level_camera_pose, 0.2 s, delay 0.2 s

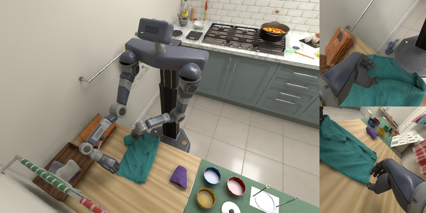R -360 1044 410, 5 100 -2, 93 -6 -36, 25, tips 15 27 125, 21 67 125, 4 67 125, -13 67 122, -27 69 109. L -202 1067 639, 15 98 -14, 70 -20 -68, 30, tips 15 -24 124, 21 -69 125, 4 -69 125, -13 -69 122, -28 -71 109. Base. Camera 1899, -4 75 66, 100 6 0
R410761352505600498593494464025t500500500i500500500m500500500r500500500l500500500 L450767410515598486570480432030t500500500i500500500m500500500r500500500l500500500 B500500500

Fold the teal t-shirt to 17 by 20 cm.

R410762352505600498593494465025 L441765411510599490570486430030r500500499
